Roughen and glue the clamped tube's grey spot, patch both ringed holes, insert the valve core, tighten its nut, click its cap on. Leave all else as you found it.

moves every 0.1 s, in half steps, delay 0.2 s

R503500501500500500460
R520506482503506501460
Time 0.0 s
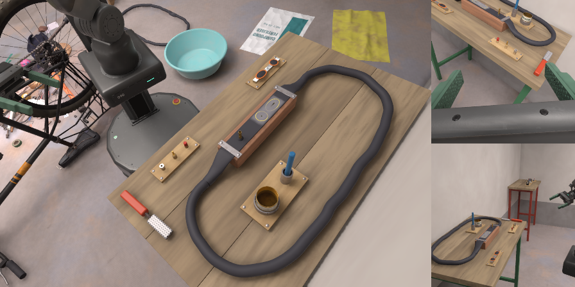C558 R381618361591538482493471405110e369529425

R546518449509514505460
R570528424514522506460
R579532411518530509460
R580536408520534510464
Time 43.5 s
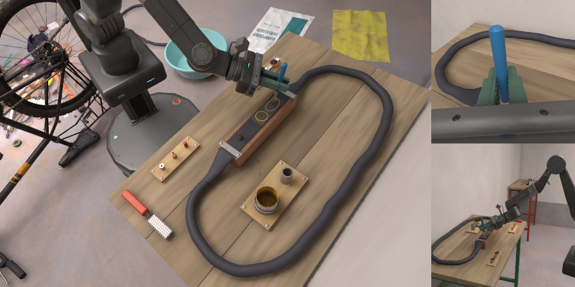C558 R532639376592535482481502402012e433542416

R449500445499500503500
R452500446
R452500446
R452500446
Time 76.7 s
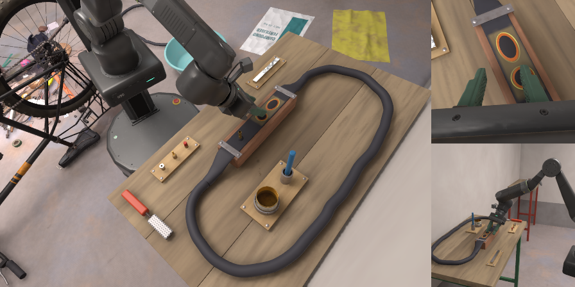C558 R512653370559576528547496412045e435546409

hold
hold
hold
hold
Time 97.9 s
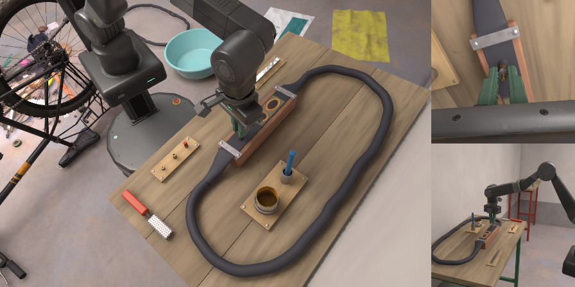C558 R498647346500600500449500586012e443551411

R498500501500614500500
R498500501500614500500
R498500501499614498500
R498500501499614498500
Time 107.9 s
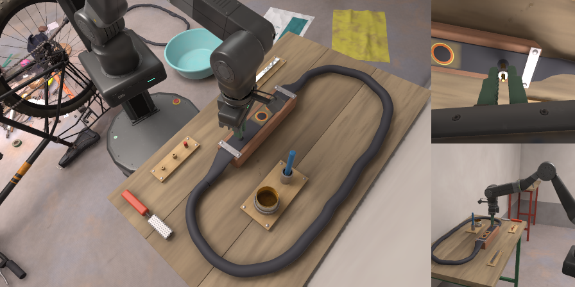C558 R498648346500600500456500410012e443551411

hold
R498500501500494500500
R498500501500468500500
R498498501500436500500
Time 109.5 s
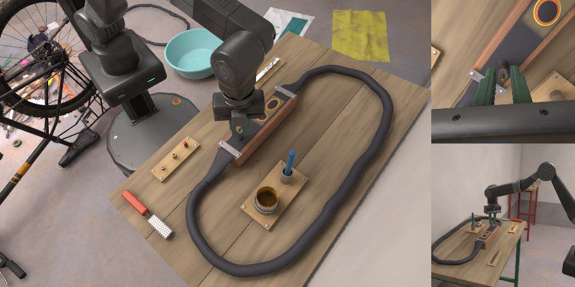C558 R498648346500600499599500511019e444551411

R498498501500384500500
R498498501500384500500
R498500501500386500500
R498498501500386500500
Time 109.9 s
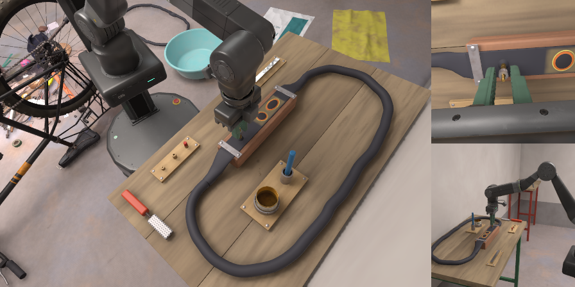C558 R498648346500600500557500582019e443551411

R498498501500384500500
R498498501498384501500
R498498501498386501500
R499498503500386500500
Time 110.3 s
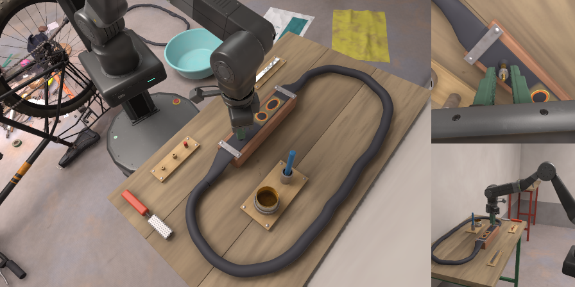C558 R498648346500600500476500597019e443551411

R498498501500384500500
R498500501500384500500
R498498501500384500500
R498498501500384500500
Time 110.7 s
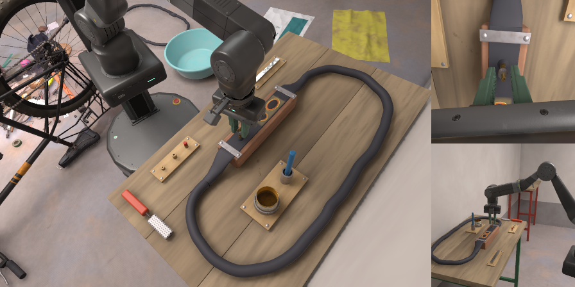C558 R498648346500600500411500545019e443551411

R498498501500386500500
R498498501500394500500
R498498501500432500500
R498498501500474500500
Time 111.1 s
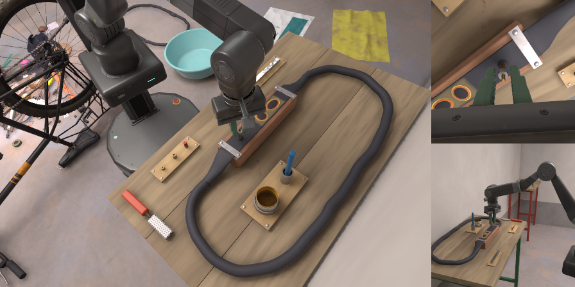C558 R498648346500600500407500463019e444551411

hold
hold
R498498501500502500481
hold
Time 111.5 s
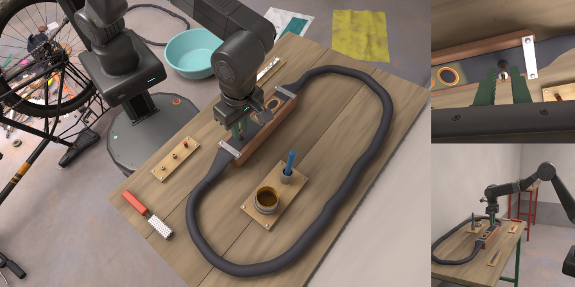C558 R499648346500600500423500436019e444551411

hold
hold
hold
hold
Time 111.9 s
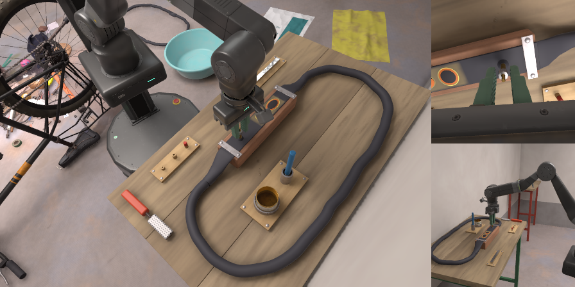C558 R499648346500600500423500437013e444551411

R496500502499504498500
R496500502499532498500
R496500502500566500500
R496500502501592502500
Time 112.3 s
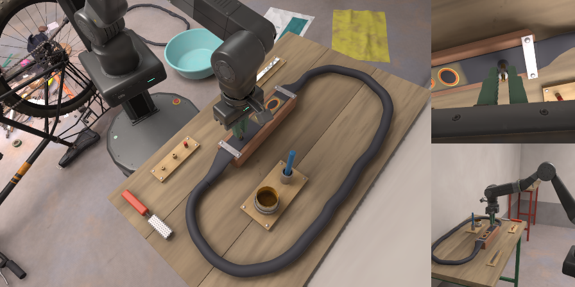C558 R499648346500600500422500438012e443551411

R498500501500608500500
R498500501500614500500
R498500501500616500500
R498500501500616500500
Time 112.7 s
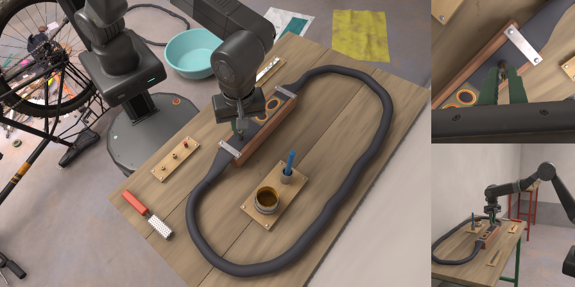C558 R498648346500600499400500495012e444551411

R498500501500614500500
R498500501500614500500
R498500501499616498500
R498500501499616498500
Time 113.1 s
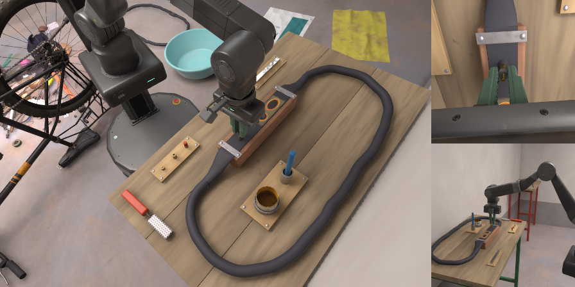C558 R498648346500600500431500572012e444551411

R498500501500616500500
R498500501500614500500
R498500501499614498500
R498500501499616498500
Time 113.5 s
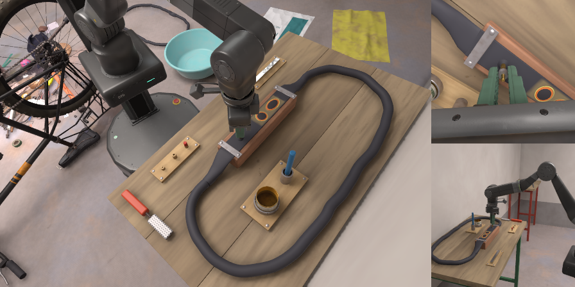C558 R498648346500600500509500600012e444551411

R498500501500616500500
R498500501500616500500
R498500501500616500500
R498500501499614498500
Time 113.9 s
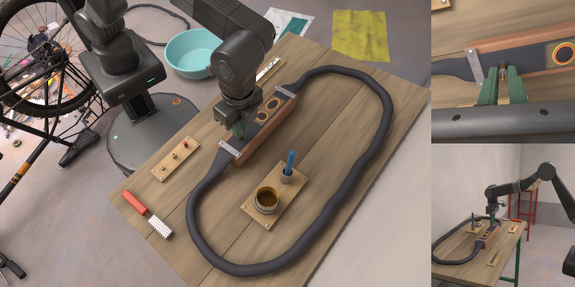C558 R498648346500600499581501558012e444551411

R497500499499614498500
R497500499500616500500
R497500499500616500500
R497500499499616498500
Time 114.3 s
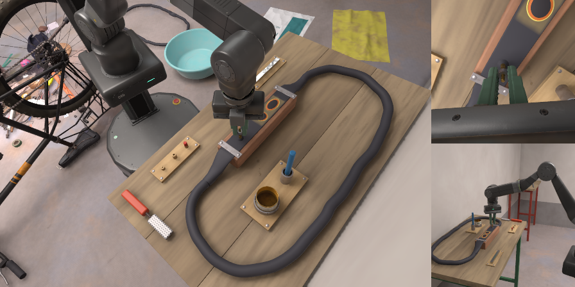C558 R498648346500600499597500477012e444551411

R497500499499616498500
R497500499500614500500
R498500501500614500500
R498500501500616500500
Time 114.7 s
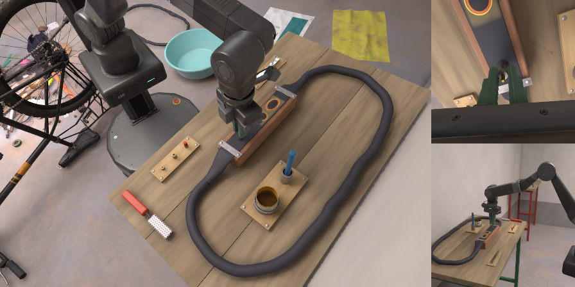C558 R499648346500600500546500411012e444551411

R498500501500608500500
R496498500498568501500
hold
R496498502500504500500
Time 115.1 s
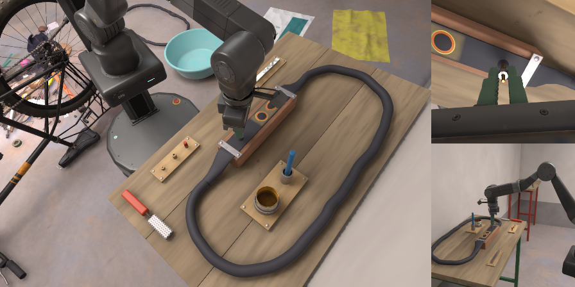C558 R499648346500600500466500406012e444551411

hold
hold
R498498501500498500510
R498498501500498500507
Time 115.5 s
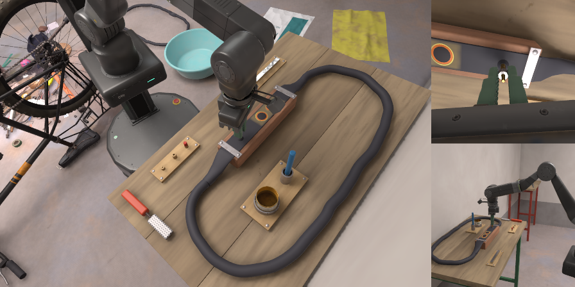C558 R499648346500600500455500411012e444551411

hold
hold
R498500501500494500500
R498500501500468500500
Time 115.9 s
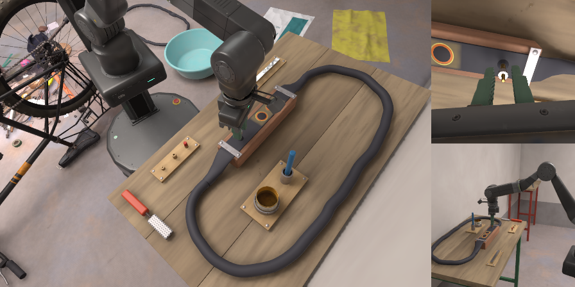C558 R498648346500600500456500410022e444551411

R498498501500438500500
R498498501500412500500
R498498501500396500500
R498498501500390500500
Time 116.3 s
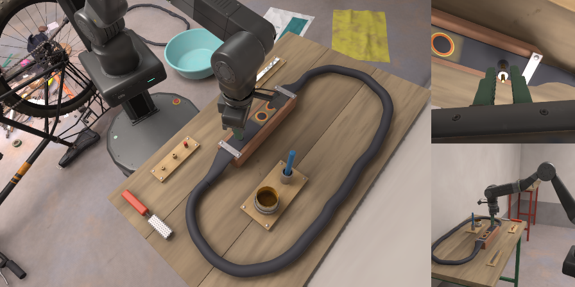C558 R498648346500600500478500402019e444551411

R498498501500388500500
R496498502500388500500
R498498501500388500500
R498498501500390500500
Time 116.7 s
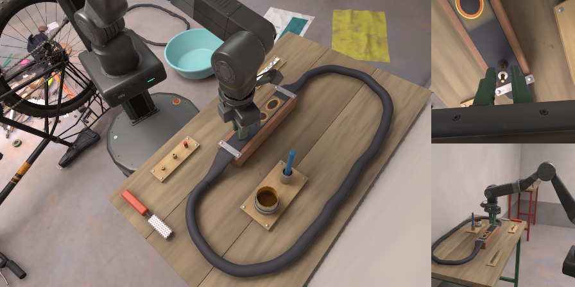C558 R499648346500600500554500416019e444551411

R498498501500390500500
R498498501500388500500
R498498501500388500500
R498498501500388500500
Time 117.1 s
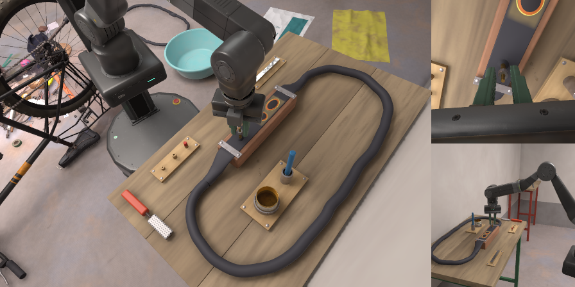C558 R498648346500600499598500483019e444551411

R498498501500390500500
R498498501500390500500
R498500501500396500500
R498500501500434500500
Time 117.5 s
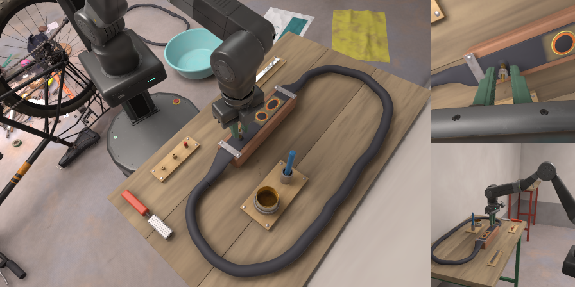C558 R498648346500600500579500561019e443551411

R498498501500476500500
hold
hold
R498498501500500500481
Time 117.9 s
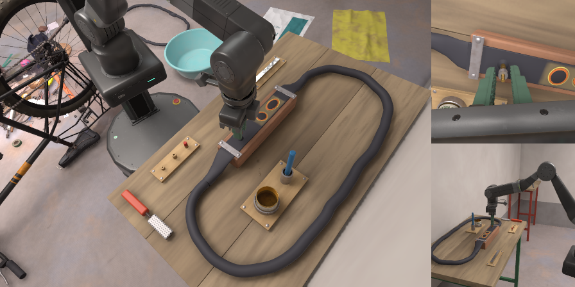C558 R498648346500600500540500591019e443551411

hold
hold
hold
R498500501500506500500
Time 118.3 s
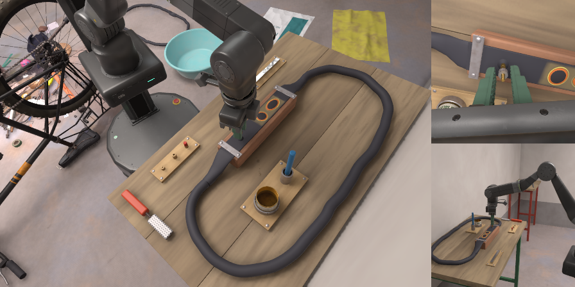C558 R498648346500600500540500592013e443551411

R498500501500532500500
R498500501500560500500
R498500501500584500500
R498500501500600500500
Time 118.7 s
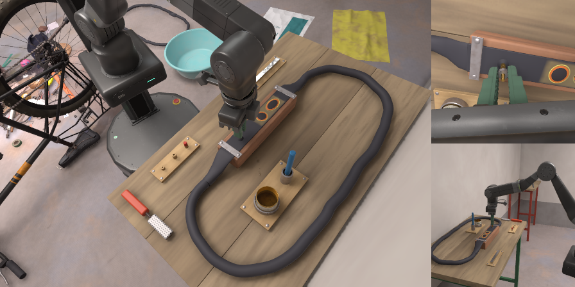C558 R498648346500600500549500587012e444551411

R498500501500606500500
R498500501500606500500
R498500501500606500500
R498500501500606500500
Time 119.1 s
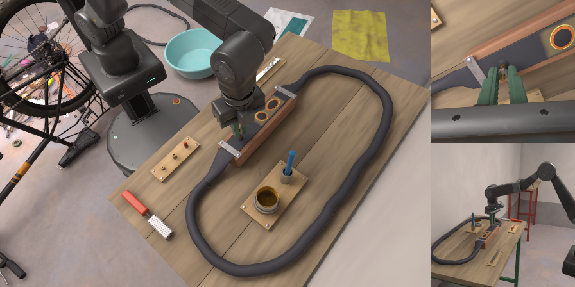C558 R498648346500600500594500535012e444551411

R498500501500608500500
R498498501499608498500
R498498501499608498500
R498498501500608500500
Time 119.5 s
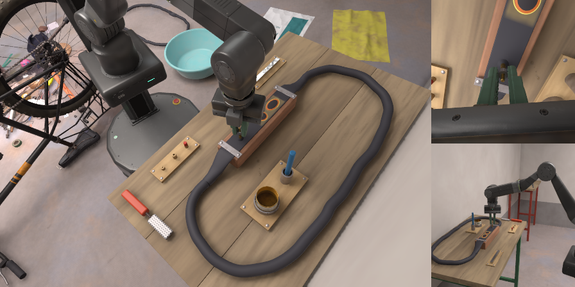C558 R498648346500600500591500459012e444551411

R498498501500608500500
R498498501500600500500
R498498501500562500500
R498498501500524500500
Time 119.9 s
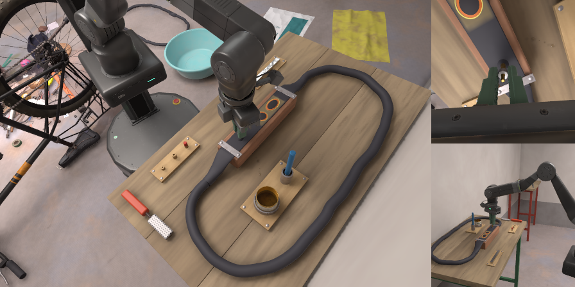C558 R498648346500600500534500406013e444551411

hold
hold
R498498501499520498500
R498498501499542498500
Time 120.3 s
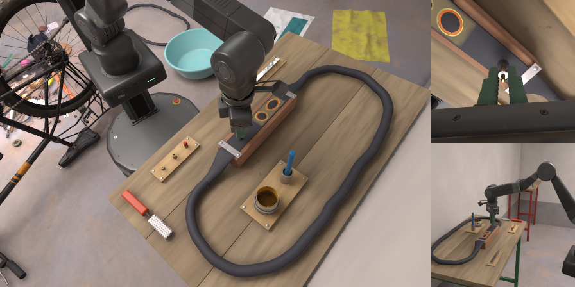C558 R498648346500600500507500400012e444551411

R498498501500558500500
R498498501500562500500
R498498501500542500500
hold
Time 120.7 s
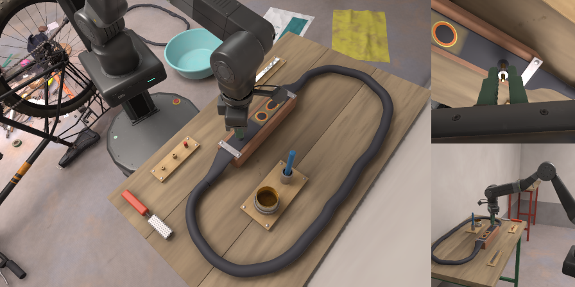C558 R498648346500600500481500402013e444551411

hold
hold
R498498501500500500510
hold
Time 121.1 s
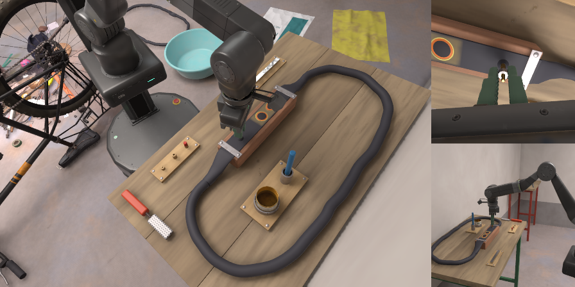C558 R498648346500600500463500407012e444551411

hold
hold
hold
hold
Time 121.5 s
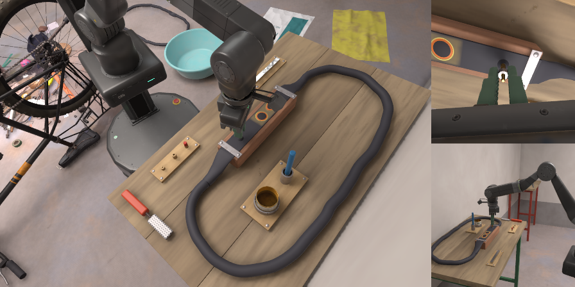C558 R498648346500600500463500407018e444551411

R498486501
R498464501
R480450505503494488500
R451450513509484467500
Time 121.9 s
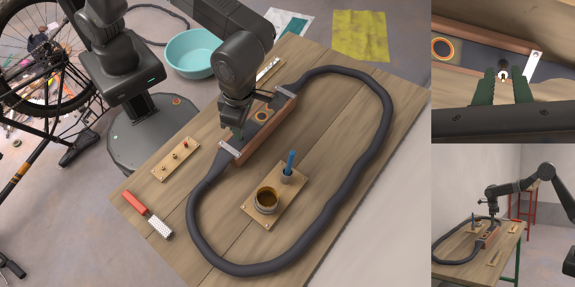C558 R498647346500600500463500407022e443551411

R422462517512478447500
R405482519511478435500
R398500518499486429500
R395508513485498427500
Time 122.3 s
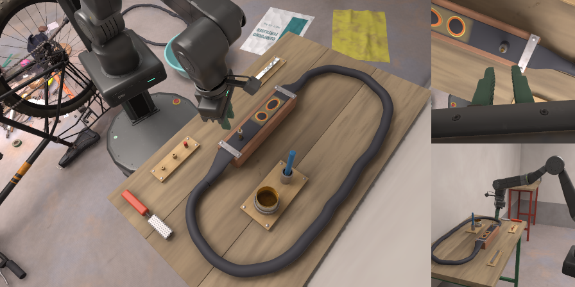C558 R489638348521598506474512404022e429541414

R393516509472510438500
R393528505465524455500
R412544502469526473500
R445556497481520487500
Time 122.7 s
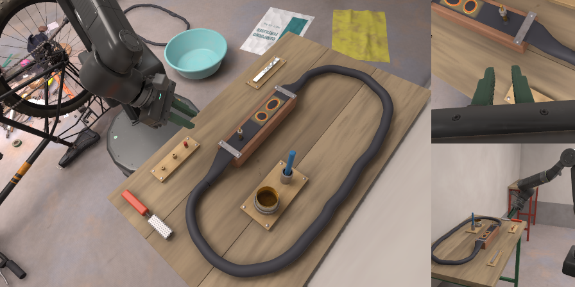C558 R467639351566575499484513402022e406532418

R476550496489512496500
R493526499
hold
hold
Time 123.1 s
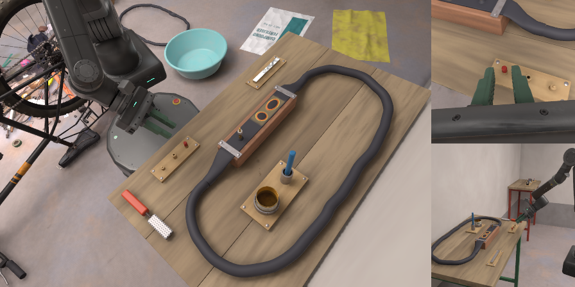C558 R454650351573564476469500405022e400532415

hold
hold
hold
R503498501
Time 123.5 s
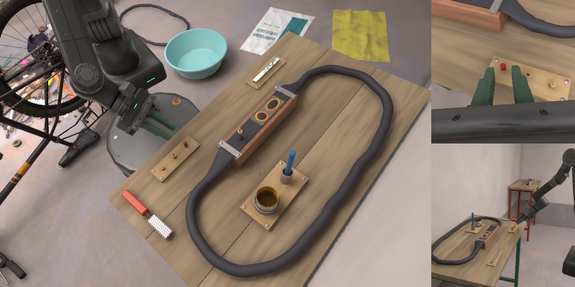C558 R453651351573564476469499405022e400533414

hold
hold
hold
R514522498
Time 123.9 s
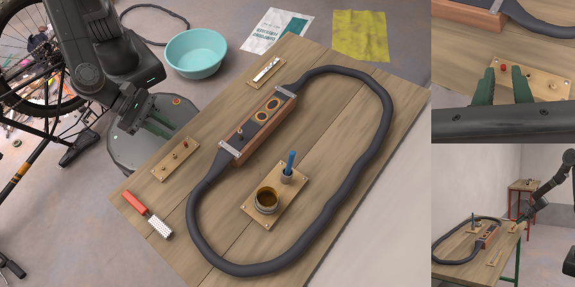C558 R454651351573564476469499405022e400533414

R528542493502502499500
R531544492
R526530494
R520518495
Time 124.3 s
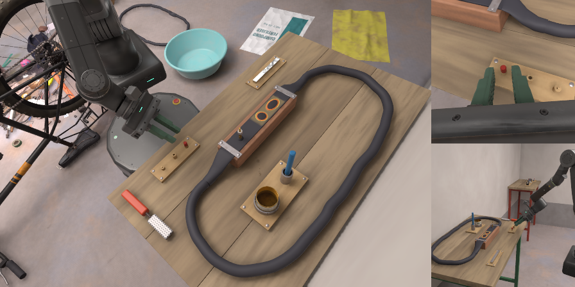C558 R457655350573564476469500405022e403535409

R514512498
R509506500
hold
hold
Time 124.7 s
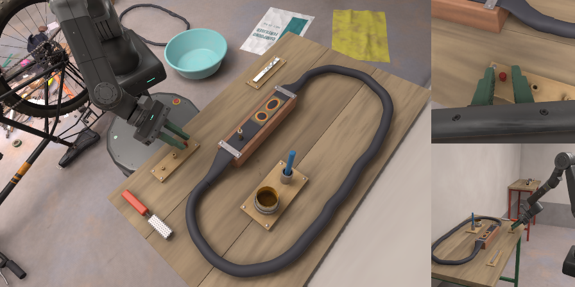C558 R461660348573564476468500405022e406538404

hold
hold
R498498501
hold
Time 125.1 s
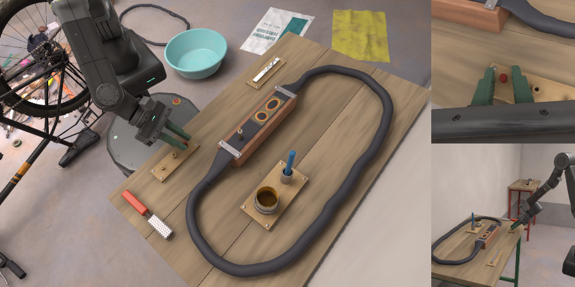C558 R462661348573564476468500405022e407539404

hold
R499498503
hold
hold
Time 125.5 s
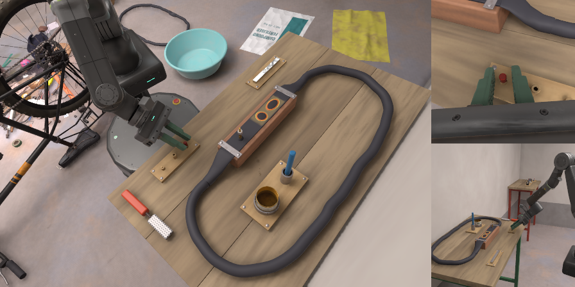C558 R462661348573564476468500405022e407539404

R499500503500500500478
hold
hold
hold
